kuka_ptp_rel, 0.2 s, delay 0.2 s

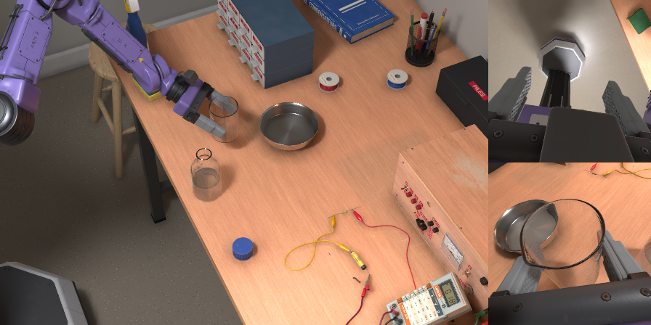R joints 121 -8 -31 109 -72 -37 -12, 425 -583 109, 0 -88 -47, -100 0 0, 72. L joints 147 -15 35 33 51 -147 93, 489 -8 516, 0 0 -100, 0 -100 0, 94. Torso joints 737. Camera -813 -1133 1551, 60 24 -76, 35 -94 -2

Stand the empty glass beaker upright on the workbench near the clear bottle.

R: PTP_REL {A1 -2.21, A2 1.43, A3 1.88, A4 -0.87, A5 -2.12, A6 -2.48, A7 4.65}
R: GRIP(68.1)
L: PTP_REL {A1 0.34, A2 0.16, A3 -0.07, A4 0.68, A5 -0.45, A6 0.75, A7 -0.59}
